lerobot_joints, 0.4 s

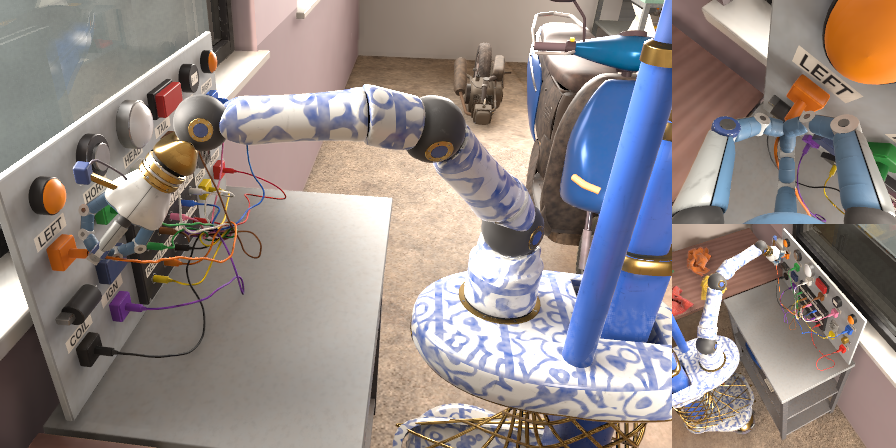R joints -48 39 -38 58 29 47 94, 695 330 274, 63 26 -73, 23 -96 -15, 0, tips 0 -7 133, 8 3 129, -4 7 134. Torso joints 421. Base. Camera 265 972 742, 11 -85 -51, -99 -13 1
{"j1.pos": -48.2, "j2.pos": 38.7, "j3.pos": -38.3, "j4.pos": 58.2, "j5.pos": 28.5, "j6.pos": 47.1, "j7.pos": 94.3, "grip.pos": 0, "thumb_x.pos": 0.0, "thumb_y.pos": -6.5, "thumb_z.pos": 133.1, "index_x.pos": 7.9, "index_y.pos": 2.7, "index_z.pos": 129.4, "middle_x.pos": -3.9, "middle_y.pos": 7.0, "middle_z.pos": 133.7, "t1.pos": 420.7, "forward.pos": 0.0, "left.pos": 0.0, "turn_left.pos": 0.0}

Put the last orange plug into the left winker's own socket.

{"j1.pos": -46.5, "j2.pos": 40.3, "j3.pos": -37.9, "j4.pos": 56.1, "j5.pos": 29.1, "j6.pos": 46.6, "j7.pos": 94.1, "grip.pos": 3, "thumb_x.pos": 0.0, "thumb_y.pos": 8.4, "thumb_z.pos": 121.1, "index_x.pos": -4.9, "index_y.pos": -3.2, "index_z.pos": 119.4, "middle_x.pos": 14.1, "middle_y.pos": -8.1, "middle_z.pos": 114.7, "t1.pos": 420.7, "forward.pos": -0.1, "left.pos": 0.0, "turn_left.pos": 0.0}
